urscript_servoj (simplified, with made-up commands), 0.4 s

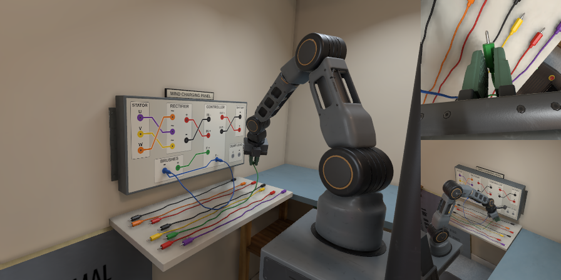R joints 24 18 115 -26 26 46, 480 -222 149, 27 -33 -90, -75 -66 1, 12. Torso joints 503. Base. Camera -62 615 378, 69 -71 -15, -72 -70 3
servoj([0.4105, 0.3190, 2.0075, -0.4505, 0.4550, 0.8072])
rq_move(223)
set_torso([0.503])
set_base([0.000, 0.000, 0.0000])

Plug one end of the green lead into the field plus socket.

servoj([0.3190, 0.2452, 2.0028, -0.2305, 0.4726, 0.3957])
rq_move(255)
set_base([0.000, 0.000, -0.0004])
